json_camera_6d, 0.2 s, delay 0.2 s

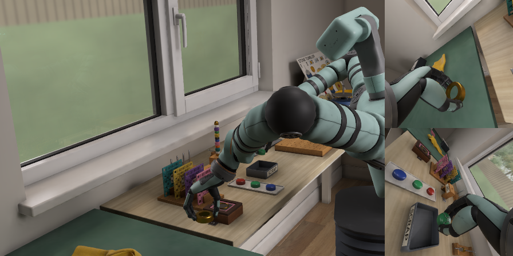R 245 77 1689, -12 93 35, -94 1 -35, 25, tips 12 21 105, 18 59 106, 3 57 105. L 28 216 1196, 6 96 26, 100 -6 -2, 39, tips 13 -12 105, 18 -64 105, 3 -62 106. Base. Camera 622, -7 -96 -26
{"right": {"position": [0.245, 0.077, 1.689], "rotation": [0.327, 0.372, -0.869, -0.937, 0.011, -0.348], "gripper": 0.025, "thumb": [0.012, 0.021, 0.105], "index": [0.018, 0.059, 0.106], "middle": [0.003, 0.057, 0.105]}, "left": {"position": [0.028, 0.216, 1.196], "rotation": [0.003, -0.263, 0.965, 0.998, -0.058, -0.018], "gripper": 0.039, "thumb": [0.013, -0.012, 0.105], "index": [0.018, -0.064, 0.105], "middle": [0.003, -0.062, 0.106]}, "base": [0.000, 0.000, 0.000]}

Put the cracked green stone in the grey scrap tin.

{"right": {"position": [0.250, 0.124, 1.699], "rotation": [0.327, 0.371, -0.869, -0.937, 0.011, -0.348], "gripper": 0.010, "thumb": [0.013, 0.032, 0.102], "index": [0.018, 0.051, 0.103], "middle": [0.003, 0.054, 0.104]}, "left": {"position": [0.028, 0.215, 1.196], "rotation": [0.002, -0.264, 0.965, 0.998, -0.058, -0.018], "gripper": 0.024, "thumb": [0.014, -0.030, 0.102], "index": [0.017, -0.054, 0.103], "middle": [0.004, -0.056, 0.104]}, "base": [0.000, 0.000, 0.000]}
